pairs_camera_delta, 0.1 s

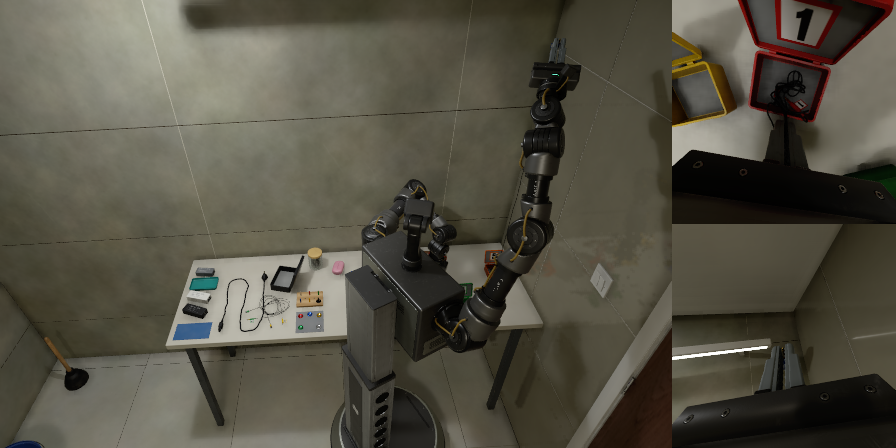R 586 -472 1110, 24 -95 19, 94 18 -29, 5. L 463 259 2042, 1 73 68, 89 30 -34, 3. Base. Camera 2318, -4 -79 -61

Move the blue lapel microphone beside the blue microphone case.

R: position x=+0 y=+0 z=+0 grip=-5 | L: position x=+0 y=+0 z=+0 grip=+3 | base forward=+0 left=+0 turn_left=+0.0
